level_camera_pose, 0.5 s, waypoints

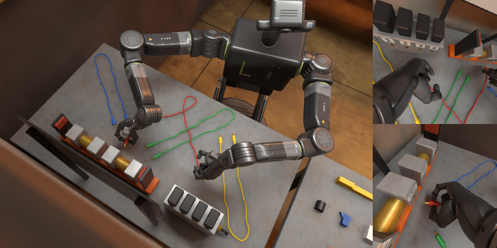R -223 1049 427, -8 91 -40, -81 17 55, 2, tips 18 34 107, 26 56 108, 6 45 62, -10 44 55, -22 42 51. L 58 977 321, -54 60 60, 25 -56 79, 15, tips 17 -26 107, 17 -68 108, 6 -43 74, -10 -40 66, -22 -39 60. Base. Camera 1943, 2 90 44, 100 -2 0
R444762357492591460419517555002t500500500i500500500m500500500r500500500l500500500 L514744330446560560525444579015t500500500i500500500m500500500r500500500l500500500 B500500500

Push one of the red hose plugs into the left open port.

R444762357492591460419518555000t503512494i495489493 Lt500501499i500501499
